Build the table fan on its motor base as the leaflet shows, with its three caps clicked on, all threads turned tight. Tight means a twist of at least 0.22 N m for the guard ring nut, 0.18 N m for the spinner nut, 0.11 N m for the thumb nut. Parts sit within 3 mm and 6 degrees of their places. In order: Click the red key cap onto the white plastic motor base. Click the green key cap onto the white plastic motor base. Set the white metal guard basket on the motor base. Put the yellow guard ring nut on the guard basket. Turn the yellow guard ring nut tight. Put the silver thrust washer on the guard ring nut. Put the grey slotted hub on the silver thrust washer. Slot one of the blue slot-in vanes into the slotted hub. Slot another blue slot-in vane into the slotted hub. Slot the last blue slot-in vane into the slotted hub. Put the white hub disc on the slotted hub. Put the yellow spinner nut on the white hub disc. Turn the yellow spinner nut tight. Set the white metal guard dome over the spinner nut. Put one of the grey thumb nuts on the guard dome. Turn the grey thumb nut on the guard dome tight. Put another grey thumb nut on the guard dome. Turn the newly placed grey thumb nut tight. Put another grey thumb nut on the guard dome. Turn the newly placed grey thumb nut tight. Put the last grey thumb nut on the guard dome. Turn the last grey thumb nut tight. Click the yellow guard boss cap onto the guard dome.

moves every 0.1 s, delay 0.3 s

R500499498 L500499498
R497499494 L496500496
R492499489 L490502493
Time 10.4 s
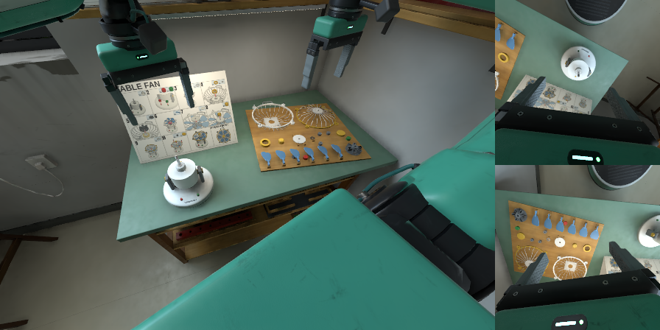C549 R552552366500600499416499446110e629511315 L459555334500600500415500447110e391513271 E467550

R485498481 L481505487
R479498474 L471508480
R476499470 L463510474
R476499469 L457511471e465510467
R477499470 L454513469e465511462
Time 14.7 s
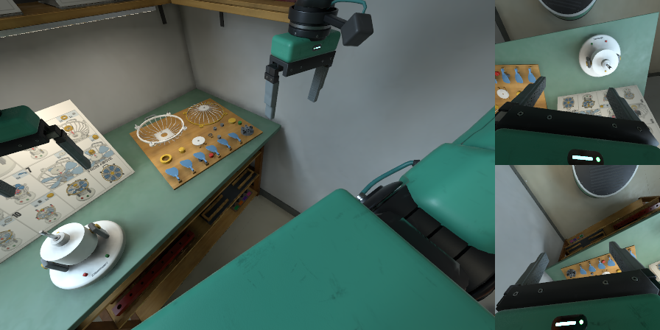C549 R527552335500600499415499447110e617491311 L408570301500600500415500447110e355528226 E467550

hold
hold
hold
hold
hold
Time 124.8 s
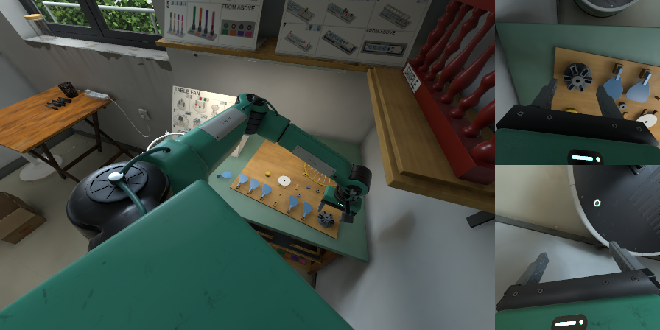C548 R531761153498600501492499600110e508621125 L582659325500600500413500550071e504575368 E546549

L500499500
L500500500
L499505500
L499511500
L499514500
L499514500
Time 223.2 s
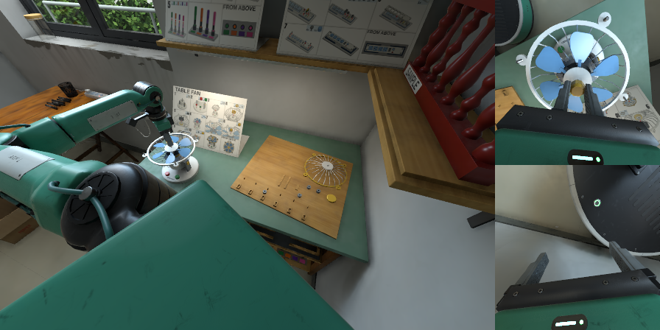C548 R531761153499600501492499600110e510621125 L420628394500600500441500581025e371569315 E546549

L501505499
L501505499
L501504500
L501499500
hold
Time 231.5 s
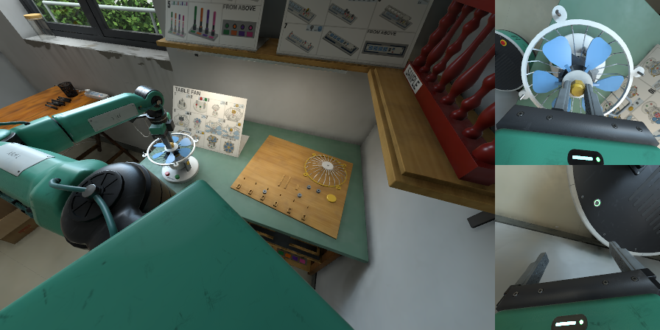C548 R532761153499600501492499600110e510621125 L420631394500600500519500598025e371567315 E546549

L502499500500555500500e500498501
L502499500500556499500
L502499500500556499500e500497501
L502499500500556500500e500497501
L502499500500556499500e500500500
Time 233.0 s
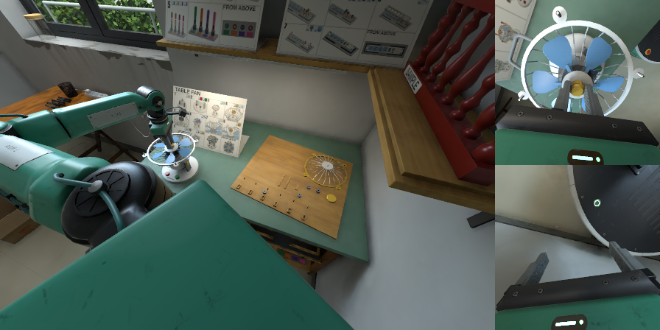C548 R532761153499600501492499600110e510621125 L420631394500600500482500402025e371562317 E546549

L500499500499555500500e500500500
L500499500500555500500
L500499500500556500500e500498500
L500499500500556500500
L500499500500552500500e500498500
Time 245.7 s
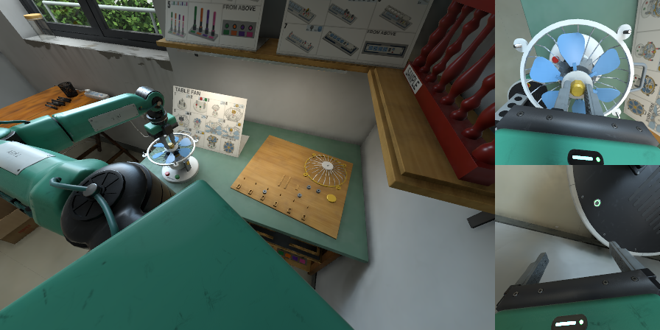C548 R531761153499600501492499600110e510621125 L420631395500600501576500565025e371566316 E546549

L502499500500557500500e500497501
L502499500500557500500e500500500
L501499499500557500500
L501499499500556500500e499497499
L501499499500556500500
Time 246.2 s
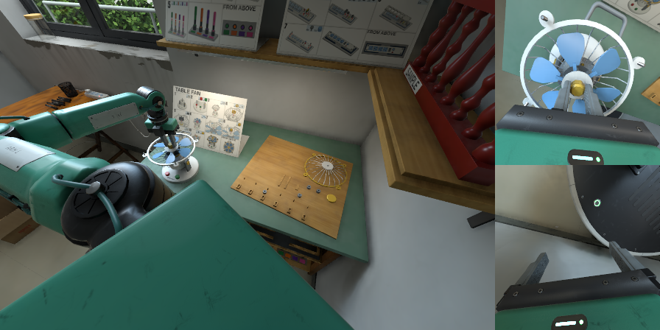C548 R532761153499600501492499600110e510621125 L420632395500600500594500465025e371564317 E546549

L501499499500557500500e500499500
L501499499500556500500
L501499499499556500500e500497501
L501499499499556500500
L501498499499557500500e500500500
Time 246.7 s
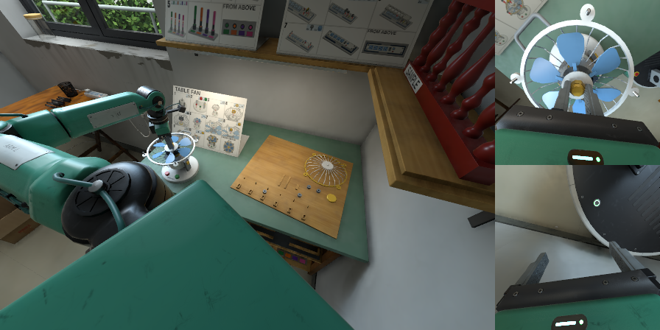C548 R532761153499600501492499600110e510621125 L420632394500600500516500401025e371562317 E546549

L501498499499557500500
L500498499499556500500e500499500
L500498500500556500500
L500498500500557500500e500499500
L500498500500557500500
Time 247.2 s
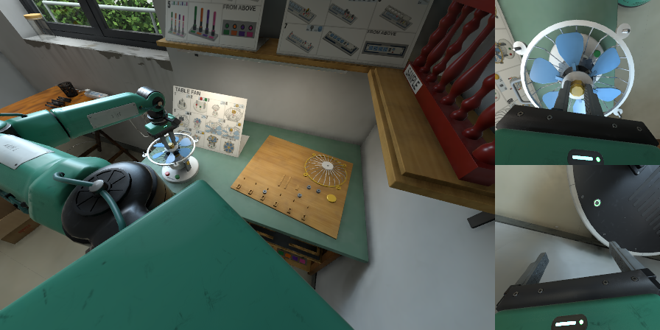C548 R532761153499600501492499600110e510621125 L420632394500600500422500438025e371561316 E546549

L500498500500552500500e500498500
L501498500500533500500
L501498500500512500500
hold
hold
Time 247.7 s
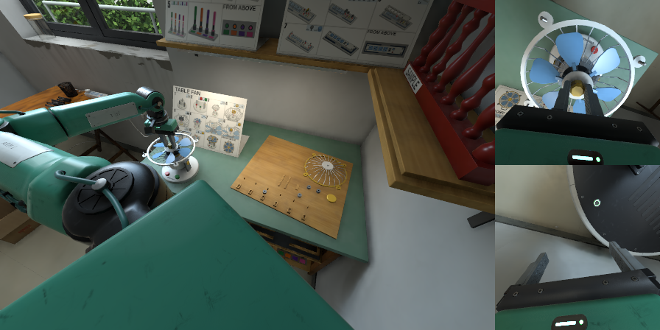C548 R532761153499600501492499600110e510621125 L420632394500600500405500531025e371560316 E546549

L501498500500500500510
L501498500500500500508
hold
hold
L501500499500496500500
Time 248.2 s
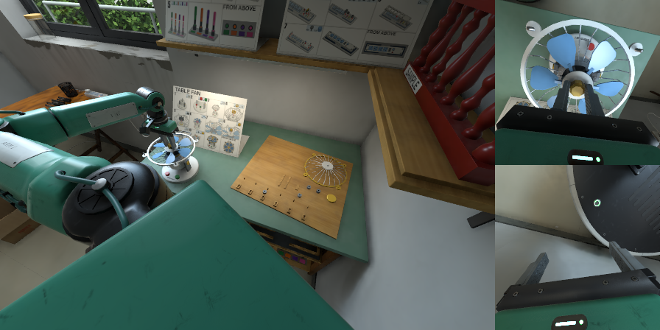C548 R532761153499600501492499600110e510621125 L420632394500600500407500536034e371560317 E546549

L501500499500476500500e500501500
L501499499500455500500e500502500
L502499500500445500500e500502500
L502499500500443500500e500503500
L501499500500443500500
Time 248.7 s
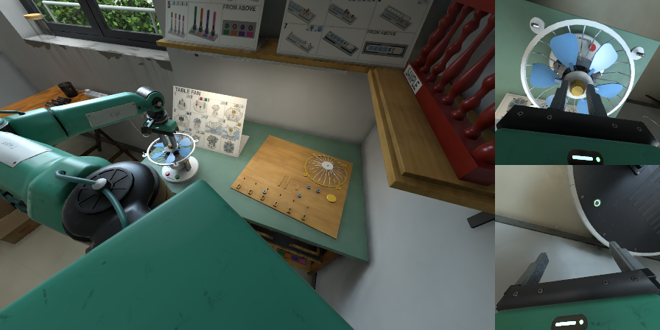C548 R532761153499600501492499600110e509621125 L420631394500600500401500512033e371560317 E546549

L501499500500443500500e501503501
L501499500500442500500e501505501
L501499500500442500500
L501500500500443500500e500502500
L502499500500444500500e501505501
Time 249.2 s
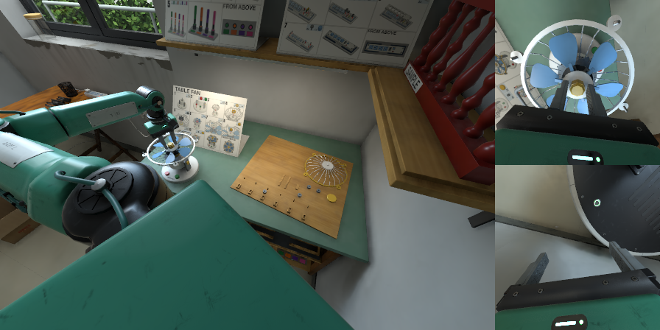C548 R531761153499600501492499600110e510621125 L420632394500600500441500419033e371562317 E546549

L501499500500443500500
L501499500500443500500e500504499
L501499500500443501500
L501499500500443501500e500503500
L500499500500443500500
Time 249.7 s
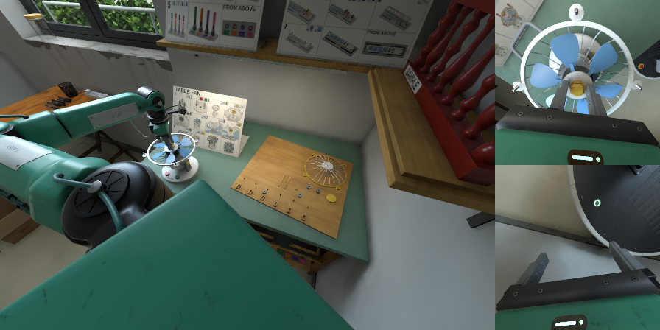C548 R531762153499600501492499600110e510621125 L420632395500600500543500410033e371563317 E546549

L500499500501443500500e500503499
L500499499500443501500e500505499
L501499499500446500500
L501499500500463500500
L501499500500481500467e500501500
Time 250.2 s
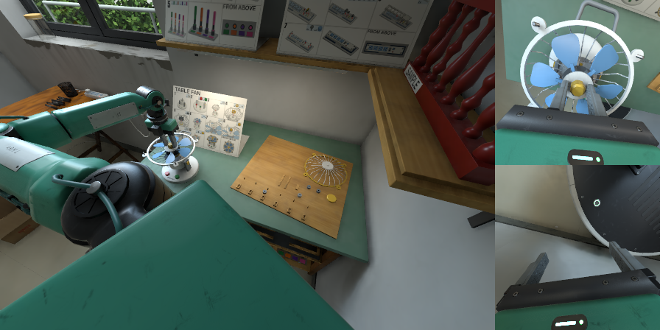C548 R532761153499600501492499600110e510621125 L420631395500600500600500495033e371564316 E546549

hold
hold
L501499500500500501500
L501500500500504501500
L501500500500523500500e500500500
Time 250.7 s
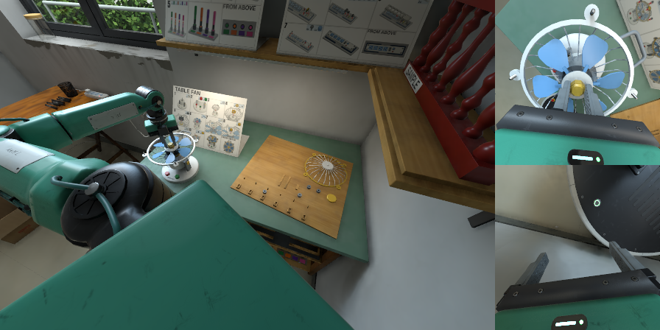C548 R532761153499600501492499600110e510621125 L420631395500600500591500541025e371565316 E546549

L501501500500543500500
L501501500500552500500e500499500
L501502499500553500500
L501503499500554500500e500499500
L501503499500554500500
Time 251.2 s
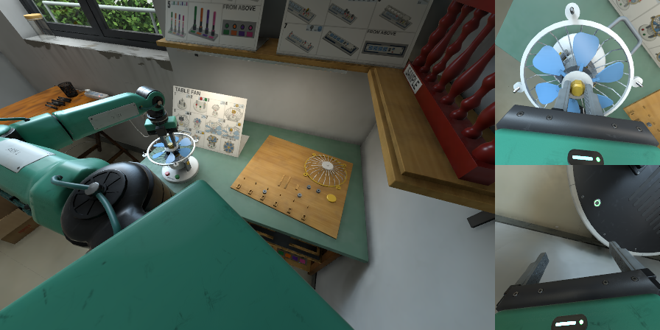C548 R531761153499600501492499600110e510621125 L420631395500600500600500499025e371564317 E546549

L501503499500554500500e501498502
L501503499499554500500
L501503499499554500500e500497501
L501503499500554500500e500500500
L501503499499555500500
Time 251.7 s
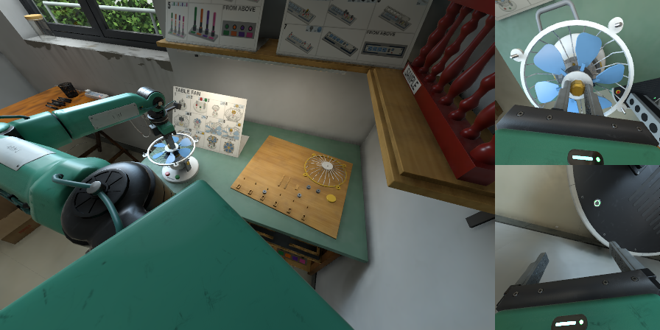C548 R531762153499600501492499600110e510621125 L420632395500600500553500415025e371563317 E546549

L500503499499555500500e501498502
L500503499500554500500
L500503499500551500500e500498500
L500503500499537500500
L500503500499520500500
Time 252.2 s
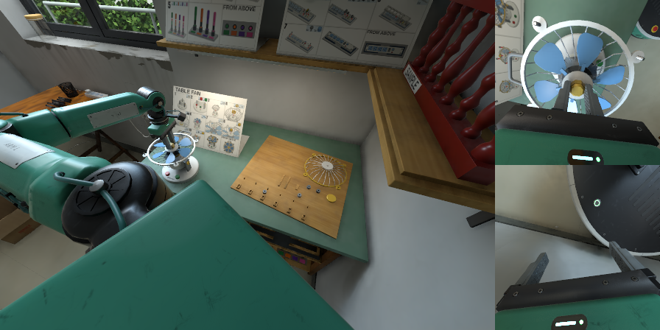C548 R531762153499600501492499600110e510621125 L420632395500600500456500410025e371561317 E546549

L501503500500513500500
L501503500500512500500
L500503500500512501500e500501500
L501503500500511501500
L501503500500507500500
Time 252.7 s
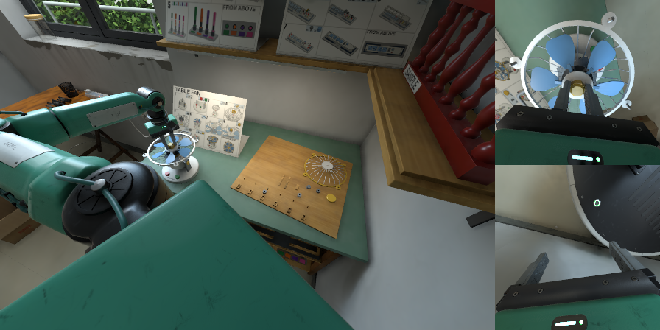C548 R531761153499600501492499600110e509621125 L420632394500600500418500443025e371560317 E546549

hold
hold
L501501500
L501500500500501500511
L501499500
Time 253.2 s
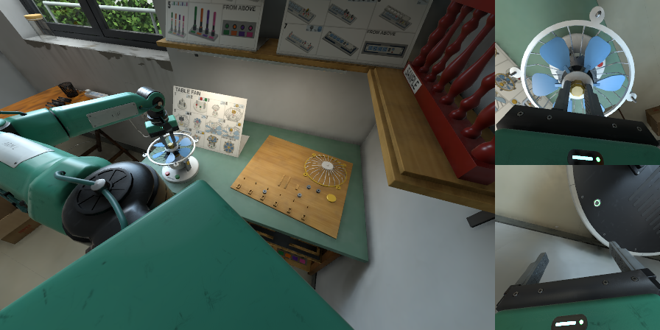C548 R531761153499600501492499600110e509621125 L420632394500600500411500454025e371560317 E546549

hold
hold
L501497499
L500490499
L502482499
L514476499e503502506
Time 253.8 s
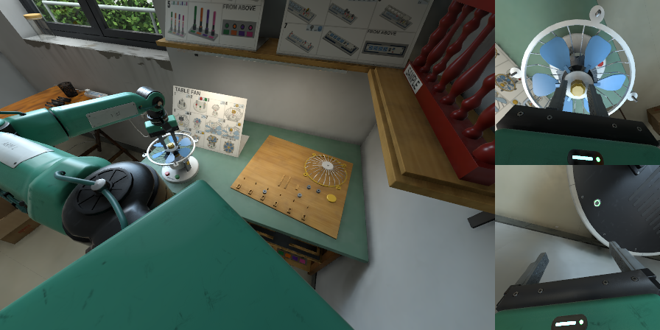C548 R531761153499600501492499600110e510621125 L420631394500600500411500455036e371560317 E546549

L528475500500499501497e506501514
L546486500500500500500e511501524
L559500500499502500500
L565507500
L565508499500502500500
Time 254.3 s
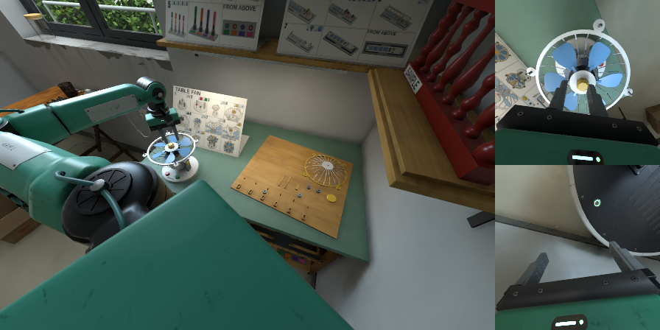C548 R532761153499600501492499600110e510621125 L428621394499600500411500454033e373560322 E546549

L565507499500503500500
L565508498500503499497
L564509499500502499500
L564509499500502499500
L565510499500502499500
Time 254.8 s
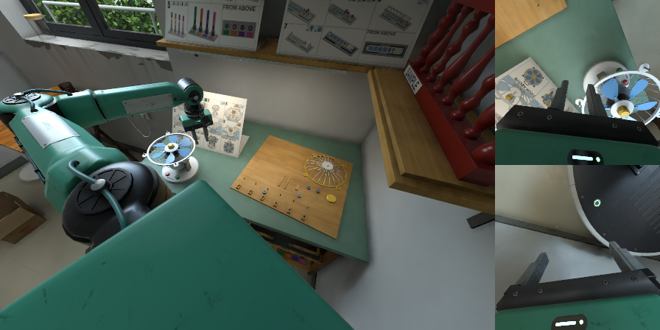C548 R531762153499600501492499600110e510621125 L463626394499600500409499458033e388558345 E546549

L564510499501502500500
L565509498501502500500e552498535
L565509498500503499496e555498532
L564510499e557499527
L563510499500502500500
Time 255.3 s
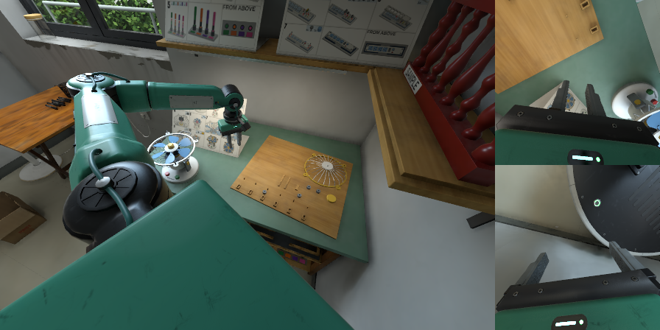C548 R531762153499600501492499600110e510621125 L497632393499600500408499461030e414557366 E546549

L563509498501502500500
L563509498501502499500
L563510498500503499500
L563510498500503499497
L563510498
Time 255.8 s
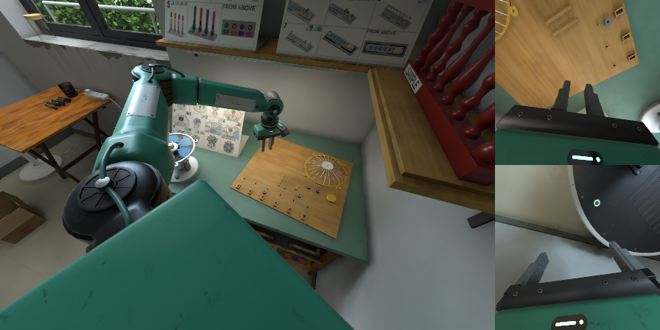C548 R531761153499600501492499600110e509621124 L532637392499600500406499465026e447558377 E546549

L563509498501502500500
L563510498501503500500e564508491
L562510499e565508487
L562510500501502499500
L560510499500502499497
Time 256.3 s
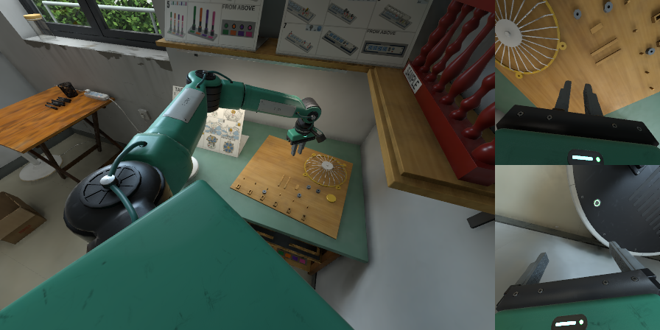C548 R531761153499600501492499600110e509621125 L566643392499600499405499469023e481563377 E546549

L551510499500502499500
L540513499501502500500
L523514500
L509513501
L500509502
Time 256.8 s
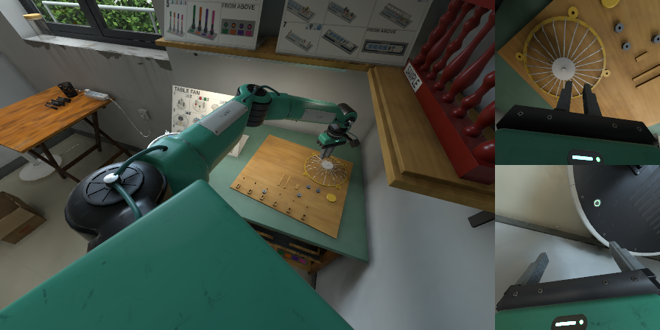C548 R531761153498600501492499600110e508621124 L597649391499600499404499473020e513570364 E546549

hold
hold
hold
hold
hold
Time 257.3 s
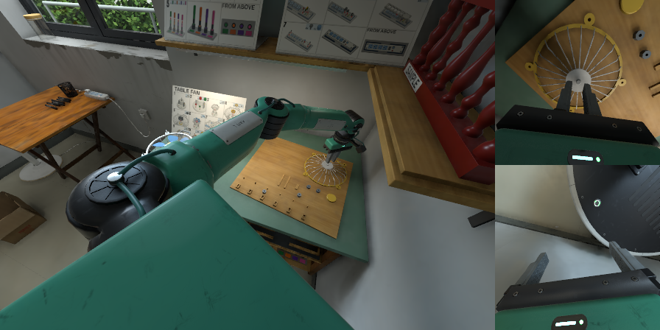C548 R531761153499600501492499600110e508621124 L602654391499600500404499473020e518573361 E546549

L498498500
L497498500
hold
hold
hold
L499506499
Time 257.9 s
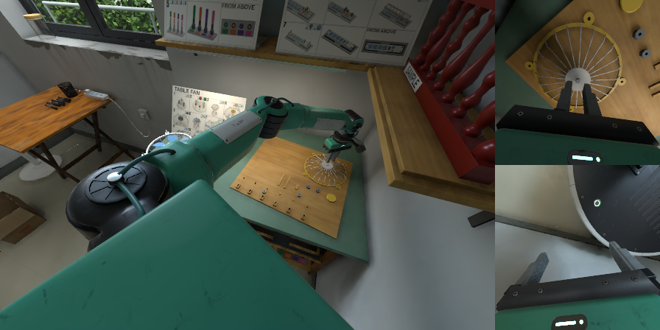C548 R531761153498600501492499600110e508621124 L601653392499600500404499473020e517573361 E546549

L498512499500501499500
L498514499
L499511499500500500500
L500507499
L500502499
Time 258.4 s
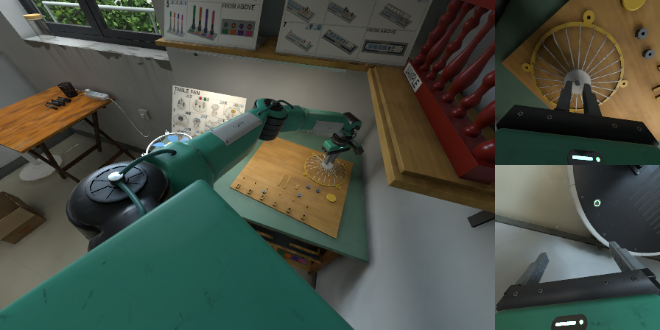C548 R531761153498600501492499600110e508621124 L601658391500600500403500474020e517575361 E546549

hold
L499499500500500500480
L499499500
L499499499
hold
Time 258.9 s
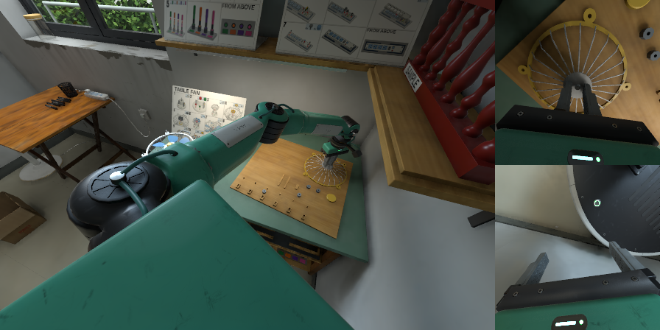C548 R531761153498600501492499600110e508621124 L601660391500600500403500474009e518577360 E546549

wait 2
L499491499
L497481499
L489471500
L477467500500499500500
L460470501
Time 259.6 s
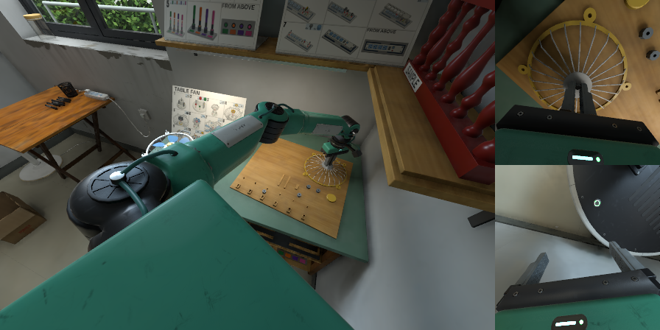C548 R531761153498600501492499600110e508621124 L601658391500600500403500474009e516574361 E546549

L446476500500499500500
L439480500500498500500
L439481500499498500500
L439482500
L439481500499499500500
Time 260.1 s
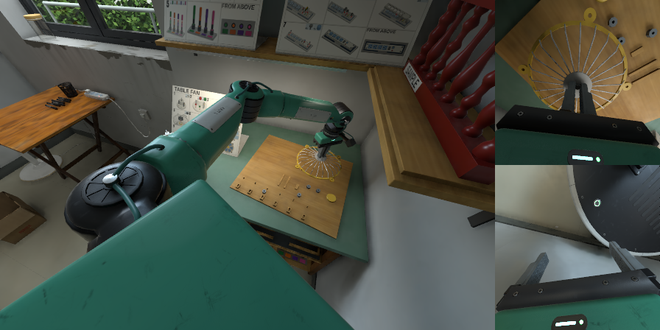C548 R531761153499600501492499600110e508621124 L582644392500600501404501473009e490563375 E546549

L439481500500498501500e442485504
L439481500500498501500
L439482499
L439482499499498500500
L439481500
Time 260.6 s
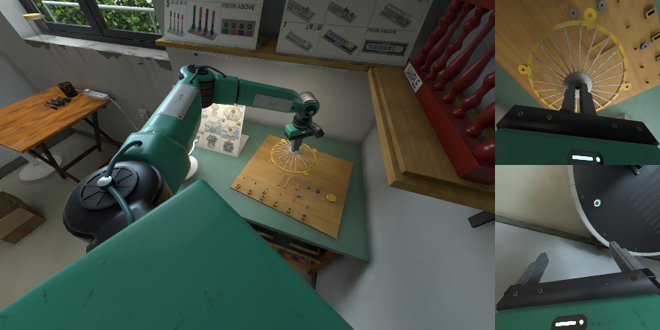C548 R531761153499600501492499600110e509621124 L550635392500600501405501470009e457556378 E546549

L439481500500498501500
L439481500
L439481500500499501500
L439482499500498500500
L440482499
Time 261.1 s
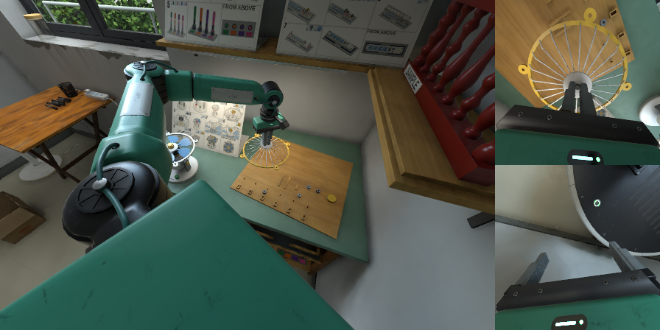C548 R531761153499600501492499600110e509621125 L518625393501600500406501467009e425554371 E546549

L439484499
L438486499499498501500
L438489500
L438492500500498501500e462510459
L438493500
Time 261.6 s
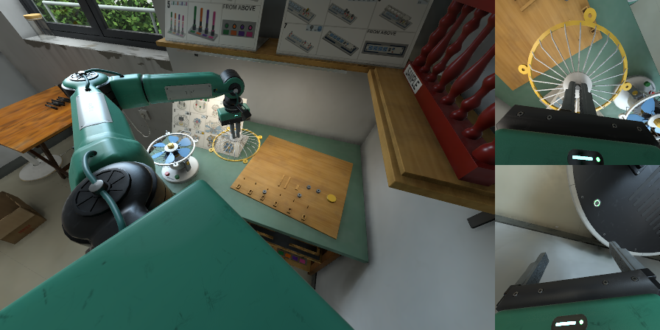C548 R531761153499600501492499600110e509621125 L485617393501600501406501465009e397556353 E546549

L439494499500498500500
L438495499
L439495500500498501500e477508462
L441494500e481511464
L443495500500498501500
